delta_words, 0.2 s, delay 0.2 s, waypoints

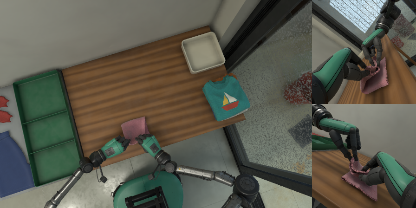R -92 1109 -3, -60 73 32, -37 -61 70, 0, tips 15 36 125, 16 53 126, 6 44 67, -10 40 60, -21 40 54. L -142 1077 -11, 42 79 45, -78 57 -27, 0, tips 16 -36 125, 16 -53 126, 7 -45 63, -10 -43 56, -22 -42 51. Base. Camera 1164, 0 99 17, 100 0 0

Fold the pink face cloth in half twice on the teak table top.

R up 12 away 4 cw 1 tipright 1t501511497i502490497m500501498r500500499l500501499 L up 2t500486496i502513495m500500500r500500500l500500500 B500500500
